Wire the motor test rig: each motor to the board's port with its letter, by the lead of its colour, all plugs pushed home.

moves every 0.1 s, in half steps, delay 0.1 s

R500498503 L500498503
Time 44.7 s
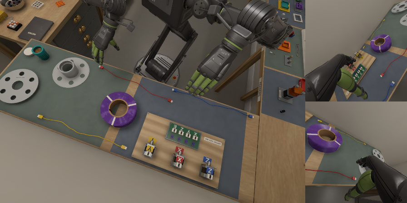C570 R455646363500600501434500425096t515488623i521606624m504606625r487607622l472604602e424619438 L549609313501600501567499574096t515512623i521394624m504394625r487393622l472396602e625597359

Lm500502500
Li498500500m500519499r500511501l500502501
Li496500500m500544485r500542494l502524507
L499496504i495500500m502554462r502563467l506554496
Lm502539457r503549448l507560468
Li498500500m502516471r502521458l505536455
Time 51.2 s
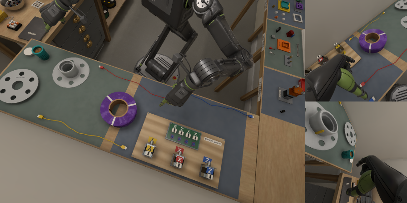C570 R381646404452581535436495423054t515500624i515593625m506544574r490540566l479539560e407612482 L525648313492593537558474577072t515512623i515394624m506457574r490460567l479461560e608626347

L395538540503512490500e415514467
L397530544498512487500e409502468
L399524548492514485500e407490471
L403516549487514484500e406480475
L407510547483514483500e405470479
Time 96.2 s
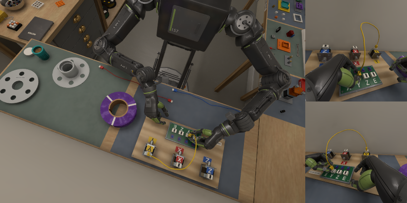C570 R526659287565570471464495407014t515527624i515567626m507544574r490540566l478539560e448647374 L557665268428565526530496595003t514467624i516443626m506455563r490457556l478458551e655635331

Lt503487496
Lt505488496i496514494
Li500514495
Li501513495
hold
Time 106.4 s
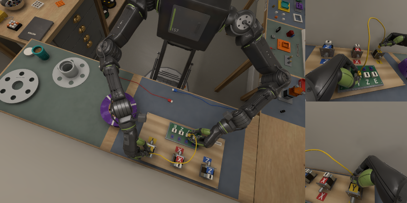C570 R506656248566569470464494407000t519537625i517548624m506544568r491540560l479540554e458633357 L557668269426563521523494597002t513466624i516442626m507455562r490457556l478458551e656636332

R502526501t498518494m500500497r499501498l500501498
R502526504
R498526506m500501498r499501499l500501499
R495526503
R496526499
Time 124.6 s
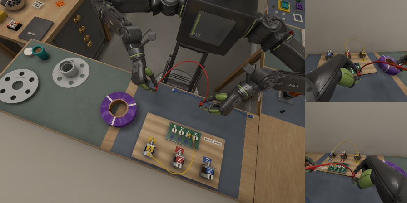C570 R512635315566571474463501407003t513535624i516560626m507545563r490543556l478542551e448618414 L562635298431569521528499596003t514466624i516441626m507455563r490458556l478459551e679610316

R537478445 L511498465
R548472428502502501500 L516500453
R554466418 L517500446500498500500
R554466418 L517500446498498499500
R554464418500502500500t503511497i501488496 L516498448
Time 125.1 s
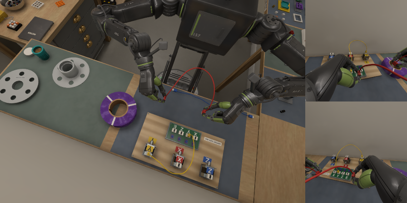C570 R521630300565571475463501407003t513535624i516560626m507545563r490543556l478542551e452621391 L565635288431570521528499596003t514466624i516441626m507455563r490458556l478459551e680611317

R553466419t503513496i502486495e549482402 L516496448
R554466418500502500500t503515495i502485494e556476406 L516496448500498500500
R550466417t503517494i503483494e561476413 L516498448498498499500
R547468417500502500500t503519493i503482493e562472421 L516500448498498499500
R537472416t503521493i503480493e564474431 L516500448e491500489
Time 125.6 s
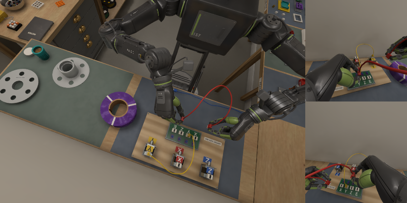C570 R535621276565572475462502408002t514535624i516559626m507545563r490543556l478542551e466616365 L569636273432570520527499596003t514466624i516441626m507455563r490458556l478459551e679610316

R517476412500502500500t503520493 L513496448e489494491
R494482408 L513494448497498500500
R476498408t503519493i504479492 L513502448
R467508412 L514498446498498499500
R472532431 L513498448
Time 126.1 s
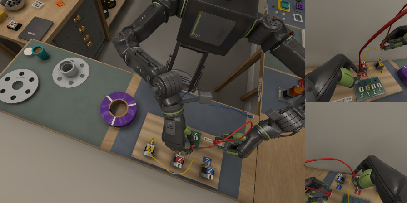C570 R539617252564572475461503408002t513536624i515560626m507545563r490543556l478542551e482610350 L573636258432571519526500597003t514466624i516441626m507455563r490458556l478459551e676610314

R478558455 L514498449
R484582476 L514498449498498499500
R489598488t504517494i501482493e503548503 L512500449
R494602495t504511497i500488496r500500499 L508506454
R494592495t504509498i500490497 L505516460
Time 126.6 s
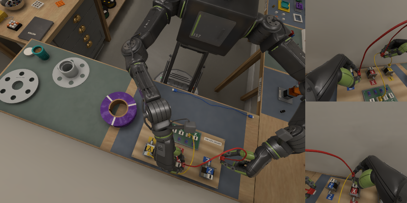C570 R535634240564572475461502408002t512536624i517560626m507545563r490543556l478542551e489618346 L576637243432571518525500597003t514466624i516441626m507455563r490458556l478459551e671612311

R496576499t503510497i502488496 L502532470
R499556502 L498540480
R497536503 L496534489
R499520504 L495522493
R500506503 L496510499
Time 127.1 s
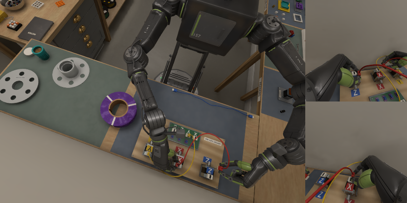C570 R534653239564572474461502408003t514534625i516559626m507545563r490543556l478542551e490627347 L577645235432571518525500597003t514466624i516441626m507455563r490458556l478459551e666616308

hold
hold
hold
hold
hold
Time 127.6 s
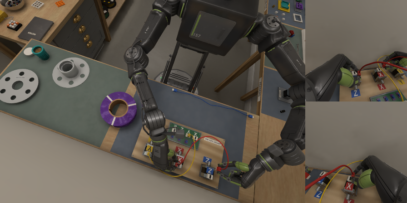C570 R534654239564572474461502408003t514534625i516559626m507545563r490543556l478542551e490628347 L577647234432571518525500597003t514466624i516441626m507455563r490458556l478459551e665617308

R496496505 L497496503
L495496503
hold
hold
R499498504 L500496503
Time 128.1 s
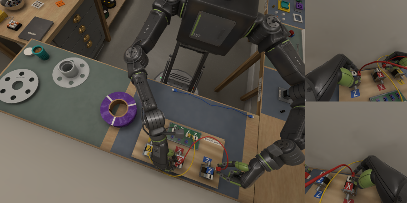C570 R534654239564572474461502408003t514534625i516559626m507545563r490543556l478542551e490628347 L576646234432571518525500597003t514466624i516441626m507455563r490458556l478459551e665617308

hold
hold
R510500501497500500500 L499498504501500498500
R521504497
R524506497497500500500 Lt503488497
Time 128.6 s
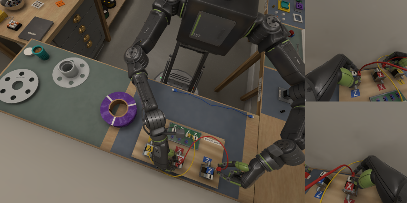C570 R535654238564572473461501408003t514534625i516559626m507545563r490543556l478542551e490628347 L576646234432571518525499597003t514466624i516441626m507455563r490458556l478459551e665617308

R514506499497502500500
R506504502
L497496503
hold
hold
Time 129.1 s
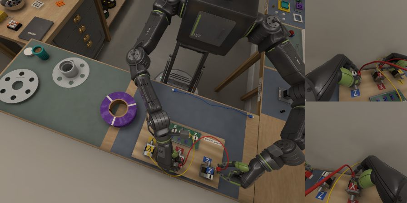C570 R538656238564572472460500408003t514534625i516559626m507545563r490543556l478542551e492629347 L576646234432571518525499597003t514466625i516441626m507455563r490458556l478459551e665617308

R499496502
R499498502
R499500502
R497504503
R497504503
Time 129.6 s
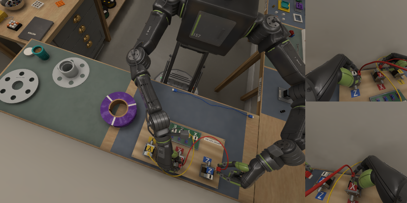C570 R538656237564572472460500408003t514534625i516559626m507545563r490543556l478542551e493629347 L576646234432571518525499597003t514466625i516441626m507455563r490458556l478459551e665617308

R499506504
R500508503
R500510503t502513496i502487496
Rt501515495i502486495
Rt501517494i502484494
